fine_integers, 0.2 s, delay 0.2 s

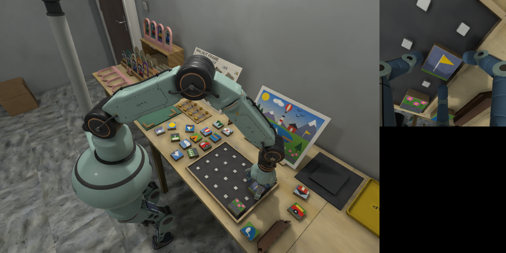R 406 -409 43, 1 0 -100, 11 -99 0, 66, tips 0 -41 147, 35 20 146, -36 21 146. Base. Camera -41 -633 805, 37 63 -69, 85 -53 -4
40570,-40871,4305,31330,1784,116,6576,0,-4063,14680,3525,2035,14626,-3569,2079,14646,0,0,0

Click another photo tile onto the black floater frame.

40559,-40427,5945,31331,1784,113,6599,0,-4091,14684,3600,2081,14651,-3547,2105,14647,-2,8,-1
